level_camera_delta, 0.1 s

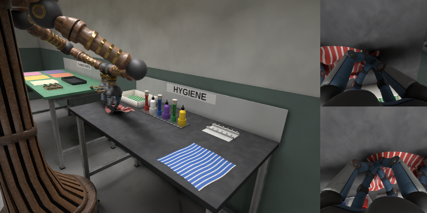R -325 494 1329, 0 100 0, 29 0 96, 12, tips 0 -8 176, 15 -1 170, 2 23 173, 2 4 175. L -412 506 1492, 1 100 1, -96 1 28, 0, tips 0 -2 178, 14 -1 169, 2 -14 170, -10 -8 183. Base. Camera 529, 1 33 94, 100 -2 0

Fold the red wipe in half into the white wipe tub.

R500501501500500500488t500524482i480502485m498471480r533496469 L500507497499500500500t500471478i483501488m497519487r554508458 B500500500
